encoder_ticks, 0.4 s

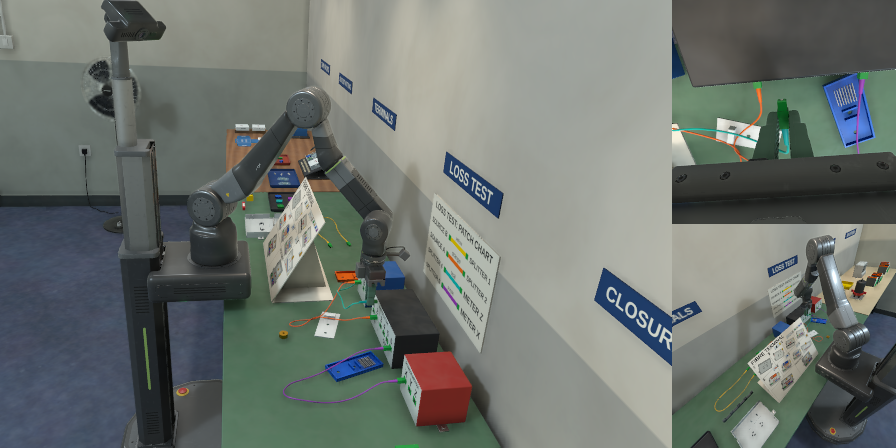R joints 26 49 85 1 45 -26, 499 -281 138, 1 0 -100, -1 -100 0, 10. Torso joints 544. Base. Camera 114 -1559 923, 19 90 -39, 98 -18 6
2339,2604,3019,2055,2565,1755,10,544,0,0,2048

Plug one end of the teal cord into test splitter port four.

2388,2706,2977,2053,2503,1708,0,544,0,0,2048
